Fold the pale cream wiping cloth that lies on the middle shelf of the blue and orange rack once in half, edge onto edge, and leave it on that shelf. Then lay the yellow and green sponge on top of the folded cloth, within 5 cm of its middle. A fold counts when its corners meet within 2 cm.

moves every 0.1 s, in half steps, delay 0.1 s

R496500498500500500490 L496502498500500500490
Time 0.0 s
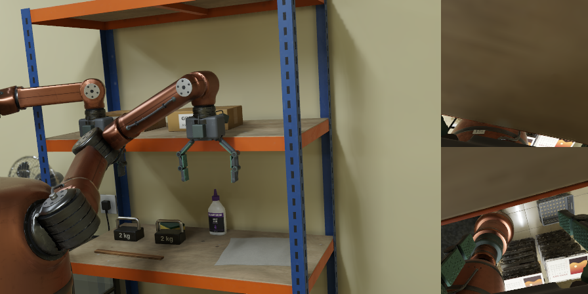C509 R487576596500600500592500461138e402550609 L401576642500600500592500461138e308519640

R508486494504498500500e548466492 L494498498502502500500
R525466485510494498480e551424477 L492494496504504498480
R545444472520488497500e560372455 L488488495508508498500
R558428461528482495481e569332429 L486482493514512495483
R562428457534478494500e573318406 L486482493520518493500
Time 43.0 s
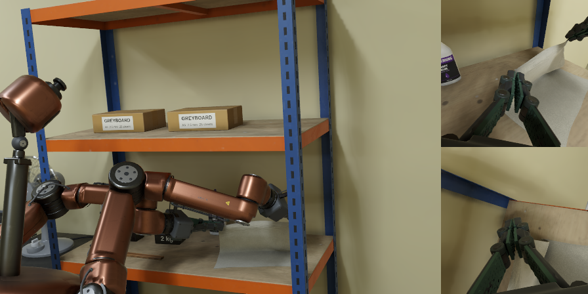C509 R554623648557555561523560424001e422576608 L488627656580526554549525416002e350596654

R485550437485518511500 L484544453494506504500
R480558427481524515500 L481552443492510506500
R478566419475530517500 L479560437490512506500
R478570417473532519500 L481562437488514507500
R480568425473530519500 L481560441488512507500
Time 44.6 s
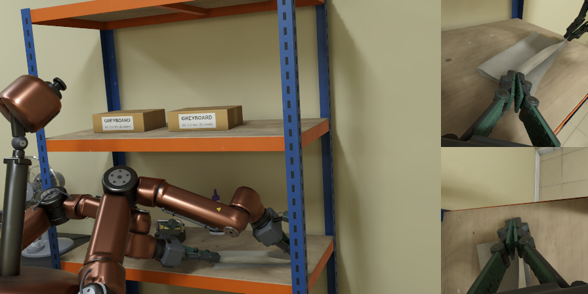C509 R549645623558576529492541409001e417579611 L484646637583536542537520409002e352602656

R502488504 L498500494525504511500
R502480508500500500524 L500498494529504511500
R501472514 L500498494527502511500
R501466518 L498500496522502509500
R499474514
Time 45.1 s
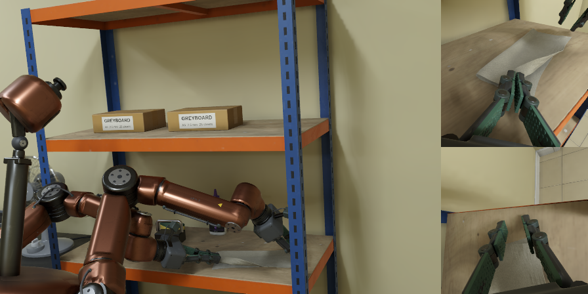C509 R550642624559576529491541409030e417579611 L484646636582534546533537413002e354598653

R497484510
hold
L498502500502500500500
hold
hold
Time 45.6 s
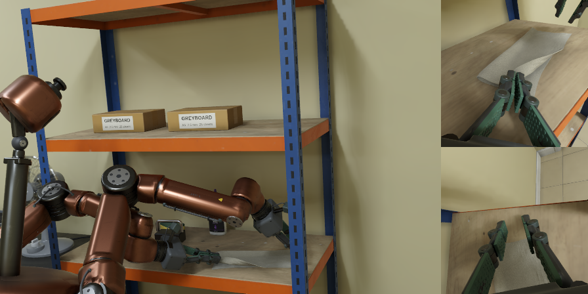C509 R550639625559576529491541409030e417579610 L484646636582534547532541415002e355596651

L496500500
R496498502500496498500 L496496498502500500510
R492492506500492498500 L494492498506500502500
R487480515502482496500 L490488497516502505515
R481468523504472494500 L482486493526502509500
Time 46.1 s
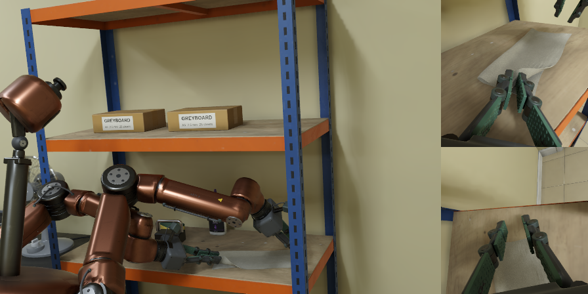C509 R550639626558575530494542409030e416578610 L484646636581533548532543416013e355596650

R476458531506462492500 L469482490537502510515
R472450537507456490500 L461480488543502512500
R474454535506462492500e543476476 L461484490539502510500
R479470523504474494500e543488486 L474488495
R489486513
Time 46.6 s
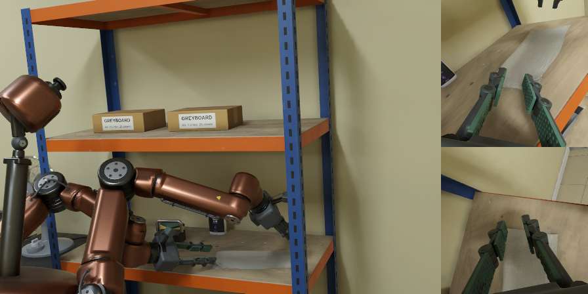C509 R546630632553571547519544412030e416573606 L478642633580527553526564428032e355588645

hold
L496500500
hold
hold
hold
R486500503500494498500 L475492511514496501500
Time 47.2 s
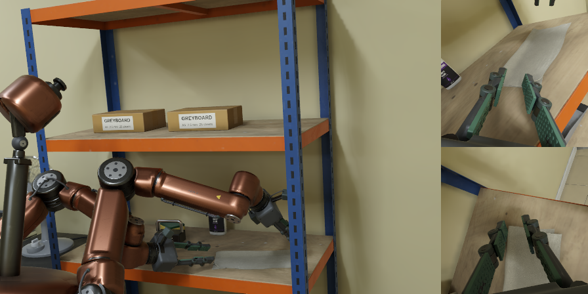C509 R545629633552570549522545413030e416572605 L478642634580526554526567430032e355586644

R474500505500488496500 L453482522526492501500
R458500510502480494500e522504503 L432474535536490502500
R443500513502474494500e517514511 L422470544540488502500
R427500524502466492500e510512509 L416468550542488504500
R415500532503458490500e507516514 L413468556540488504500
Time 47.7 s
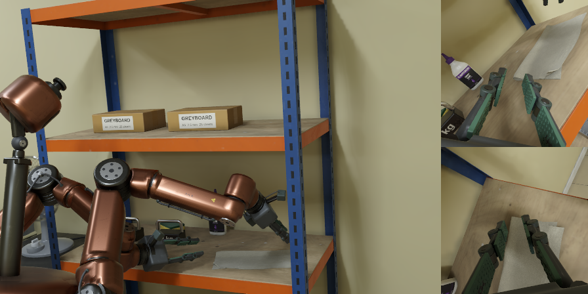C509 R539629634548568555533544417030e413573606 L467638639577516562528579446032e352581643

R406496541503454488500e503518516 L407464561540488504500
R400494549503452486500e503514512 L403464567538486504500
R397492561503450486500 L399466571534486506500
R397490569503450486500e502514510 L402468573530486507500
R398486575503450486500e505524518 L402470575524488507500
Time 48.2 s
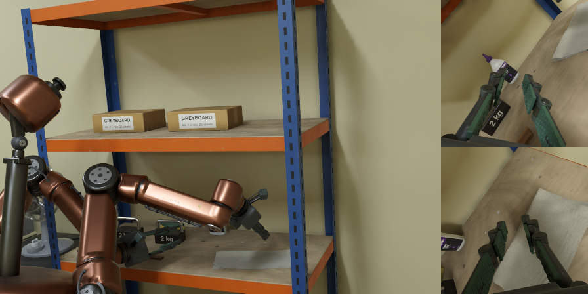C509 R520629643534563570561542433030e404577608 L449631651571501570528591470032e343573641

R398484583503450486500e505524518 L400470575520488505500
R399482593503450486500 L400474579514490505500
R401480599505452484500 L400476577508490506500
R401480603505452484500e509520516 L400478577502490508500
R401480609505452482500e509536526 L400480577496490508500
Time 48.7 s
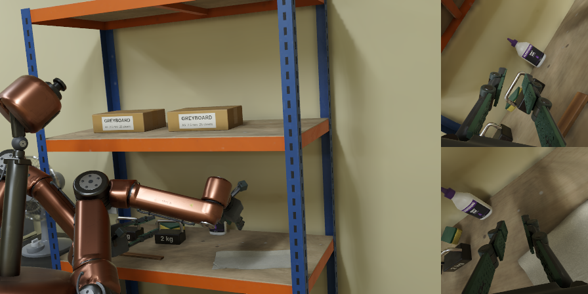C509 R500625660515559580584535459030e396582611 L429625666566496575525595483032e325568644

R401482613503452482500e515538527 L398484577492492508500
R402484617503452482500e521530523 L398488577486492509500
R404486619503452482500e523520517 L396492575480492507500e382502500
R404488619503452480510e529514515 L399494567476494507500e378520506
R406492619501452480500 L426496548482496505500e416522508
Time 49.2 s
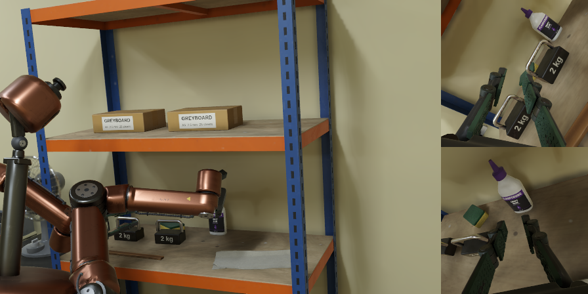C509 R481621683495557582596524490030e391589614 L409622681562506578521595477032e298566645

R406496619501454480524 L457498526e468512506
R410502615499454480500
R413508610499454480524
R417514604497454480500
R419520600497454478524
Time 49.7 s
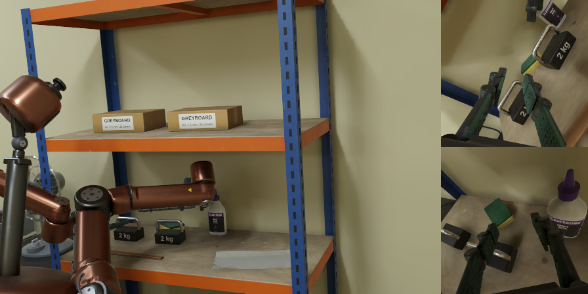C509 R463621706476559577597510522066e393594617 L402622686561512578519594471032e282571646

R424532592495454478500
R434540581495454478514
R445550569495456478500
R457554554495458480500 L498498500500500500500
R472544533497470486500 L496500500
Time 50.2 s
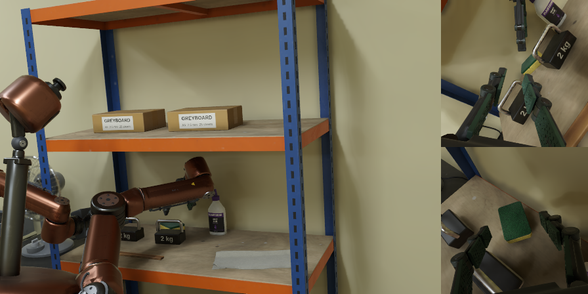C509 R449629724463567564586498552088e403600622 L402622686561512578519594471032e282571646

R485528517
hold
hold
hold
L498500500
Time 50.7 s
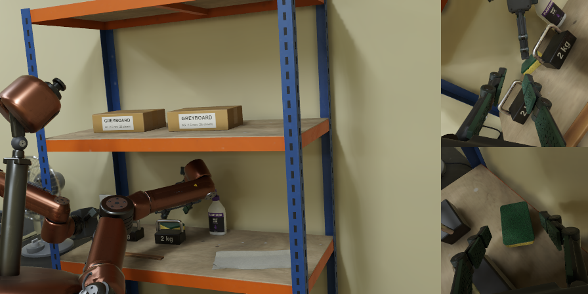C509 R446633727460569560580495560088e409604624 L402622686561512578519594471032e282571646

hold
R498500500
L496500502
R500500498
hold
L496500502
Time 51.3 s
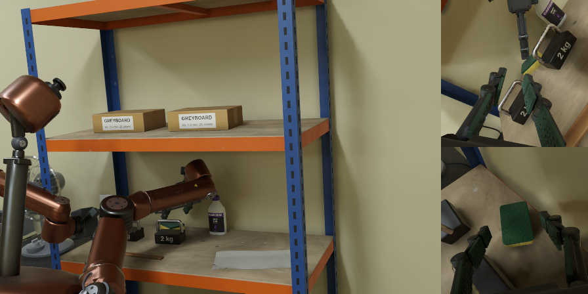C509 R446633727460569560580495560088e409604624 L402622686561512578519594471032e282571646

hold
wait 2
R494522506496500498500
R491544512494502498500
R489560517492502496500
R489560517492502498500
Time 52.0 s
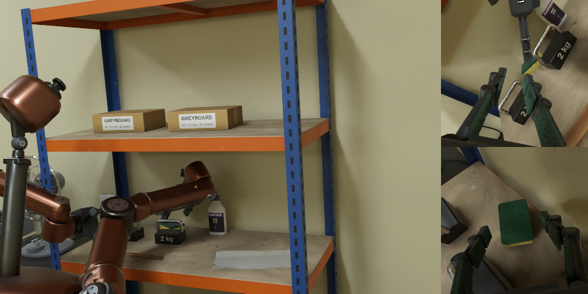C509 R446637728460571558580496560088e409605624 L402621686561512578519594471032e282571646

R489546513
R490530506496500498468
R492518502
R496510502
R496506502500500500500
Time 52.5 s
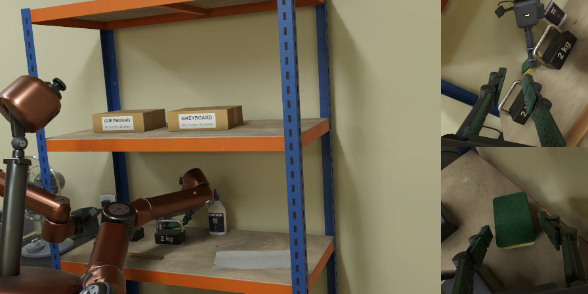C509 R444645730461573556580497560082e409609625 L402621686561512579519594471032e282571646

R498504500
R498496498
R496486494
R496468492500500500497
R494452490
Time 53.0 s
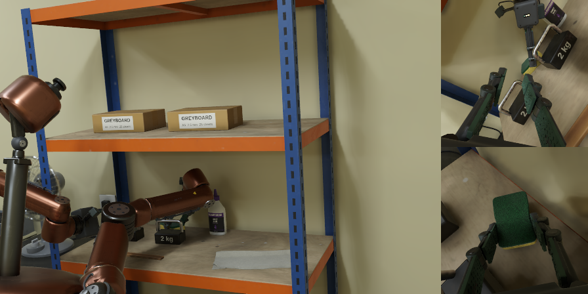C509 R444644730461573556580497560057e409609625 L402622686561512578519594471032e282571646

R496456492
R496474494
hold
hold
hold
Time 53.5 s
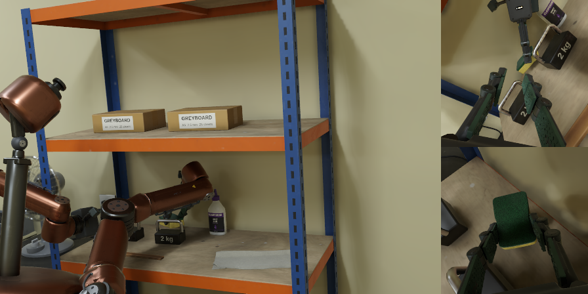C509 R444638728461573556580497560056e409606625 L402622686561512578519594471032e282571646

hold
hold
hold
hold
hold
R506486496506502500494
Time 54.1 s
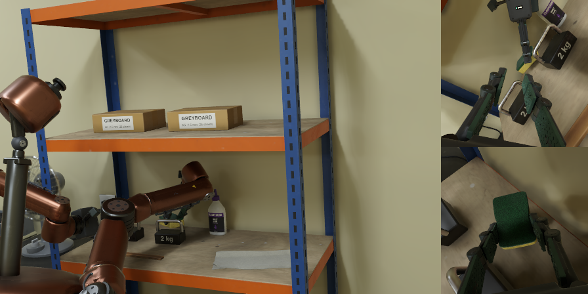C509 R444638728461573556580497560056e409606624 L402622686561512578519594471032e282571646

R517470489510504502500
R533450474516508503500
R544436462518510503500
R555428445520514503500
R563428429520516503500
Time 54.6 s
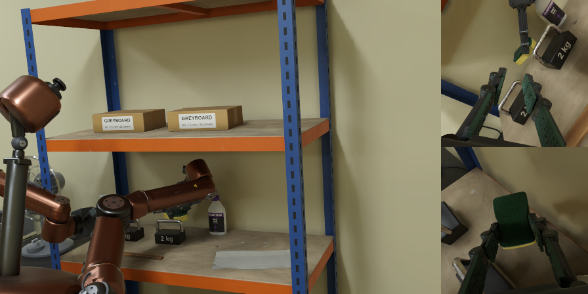C509 R450630725463567564583493556051e407603623 L402622686561512578519594471032e282571646

R564438415518518503500
R565452405514518503500
R561468395510518502500
R555484389506516502500
R548500385500516500500
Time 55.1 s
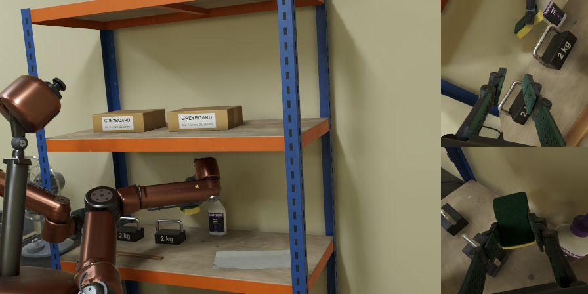C509 R464619707470558576589489544051e400596619 L402622686561512578519594471032e282571646

R544512384496514500500e513474489
R542524382492514500500
R538532380490512498500
R536540380488512499500
R534544380488510499500e538470490
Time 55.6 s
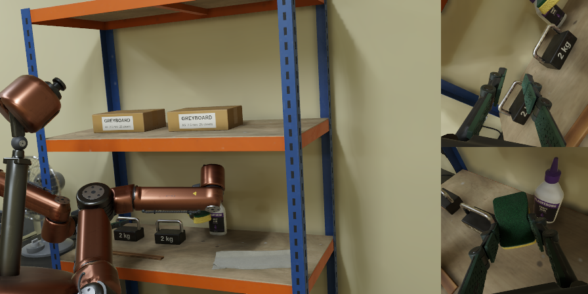C509 R474622683478560577593490534051e396592617 L402622686561512578519594471032e282571646

R536546382488508499500e545456484
R536546380488508501500e555456485
R536544380486508501500e564466491
R536542380486508501500e571458484
R538540382486506501500e581446476
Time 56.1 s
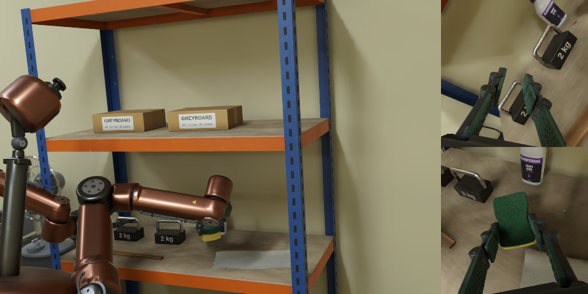C509 R482631659483565574595492529051e397587614 L402621686561512578519594471032e282571646

R538540382486506503500e589450478
R540538382486506503500e599460481
R538534388484504503500
R526524419
hold
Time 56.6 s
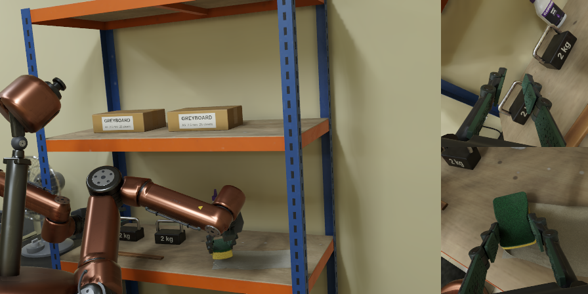C509 R491638636485571569597496525051e407579610 L402621686561512578519594471032e282571646

hold
hold
R498500500498502500500
hold
hold
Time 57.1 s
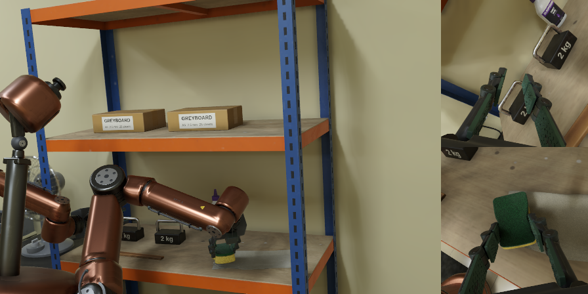C509 R492639632485573567597497525051e410578610 L402622686561512578519594471032e282571646

hold
R484508493
R471514485500498500500
R461520480
R461520480
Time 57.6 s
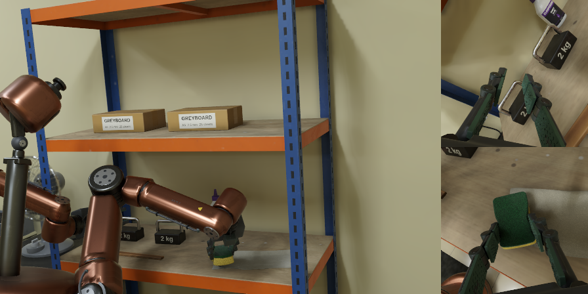C509 R490640631485573567597497525051e408578610 L402622686561512578519594471032e282571646

R467522484
R477522489
hold
hold
R496494500
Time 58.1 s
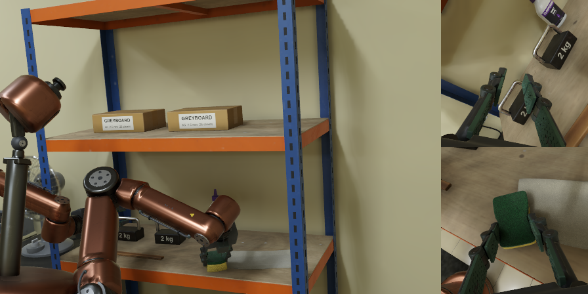C509 R485644628485573567597497525051e405579610 L402621686561512579519594471032e282571646

R502482502500502500500
R526468505500510500500
R555462509500518500500
R579468512500524500500
R591480514500528500500e590500502
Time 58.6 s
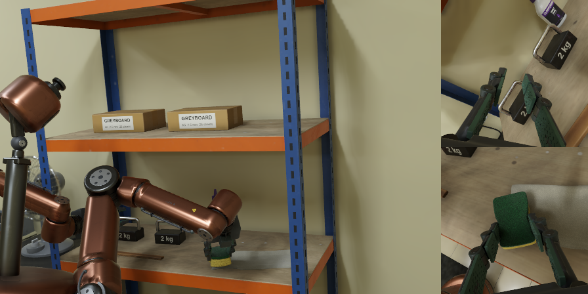C509 R490639629489573568598497520051e406579610 L402621686561512578519594471032e282571646

R595490513500530500500e590504504
R595500511500532500500
R593506511502534500500
R587510512502532498500
R561510509502524498500
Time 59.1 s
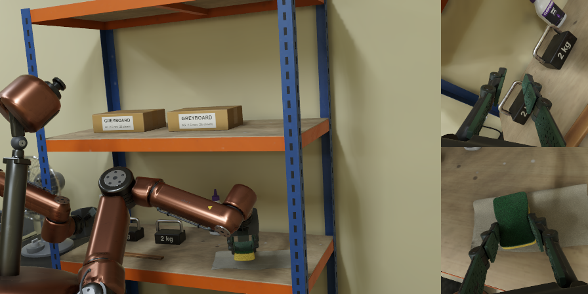C509 R510638632503573568600498499051e416580612 L402621686561512578519594471032e282571646

R532504504
hold
hold
hold
hold
R492510498
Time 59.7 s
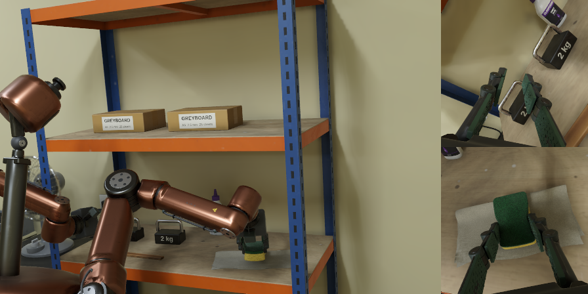C509 R516639633509573568600497491051e419583613 L402622686561512578519594471032e282571646

R490518497
R488526495
R490526497
R492522496
R494516498
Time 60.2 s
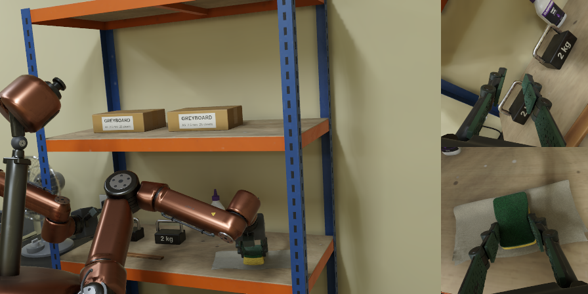C509 R515642632509572568600497491051e418584614 L402622686561512579519594471032e282571646

hold
hold
hold
hold
hold
R498500500498500500521
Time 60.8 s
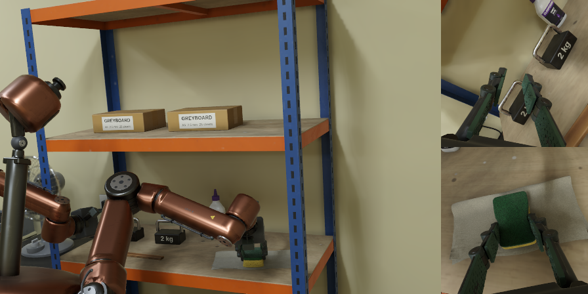C509 R515644632509572568600497491051e418585614 L402621686561512578519594471032e282571646

R498500502498500500537
hold
R498498502
hold
hold
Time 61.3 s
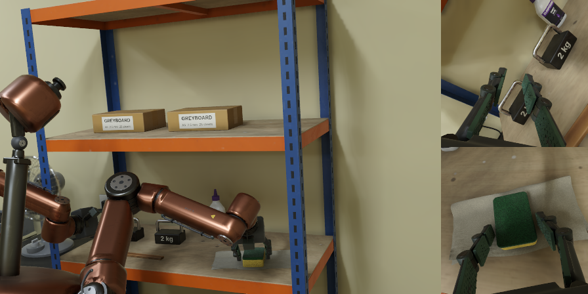C509 R515644632509573568600497491082e418585615 L402622686561512578519594471032e282571646

hold
R496498500
R496488498
R496474494
R495452488
R493432478
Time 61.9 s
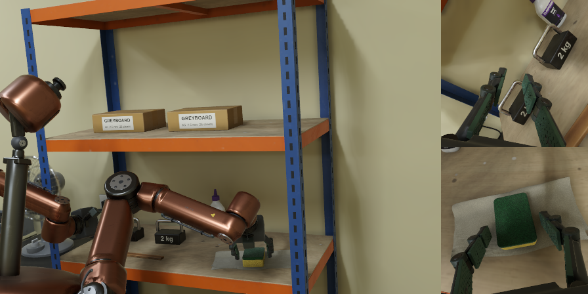C509 R515642631509573568600497491089e418584614 L402622686561512578519594471032e282571646

R490420466e536452462
R490418456
R490430454
R492446458
R493468472
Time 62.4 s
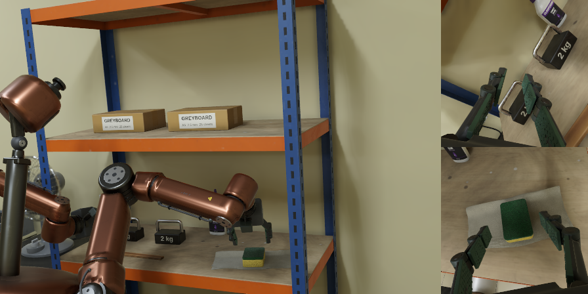C509 R514628625509573568599496490089e417576609 L402621686561512579519594471032e282571647

hold
hold
hold
hold
hold
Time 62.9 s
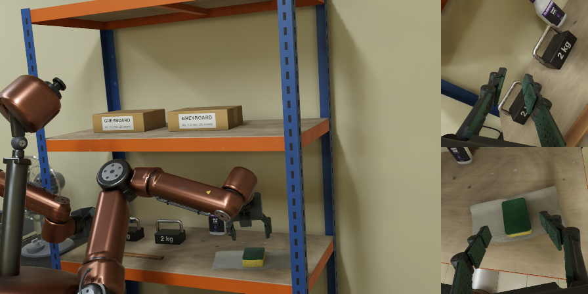C509 R514624621509573568600497491089e417574607 L402622686561512578519594471032e282571646

hold
hold
hold
hold
hold
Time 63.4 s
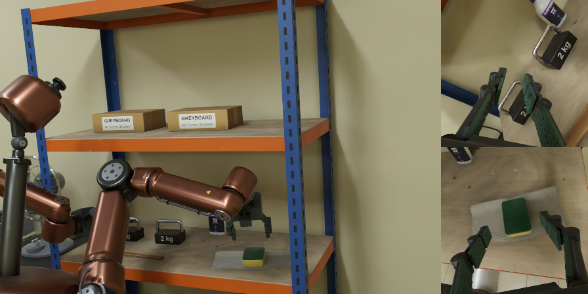C509 R514624621509573568600497491089e417574606 L402622686561512578519594471032e282571646

hold
hold
hold
hold
hold
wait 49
done
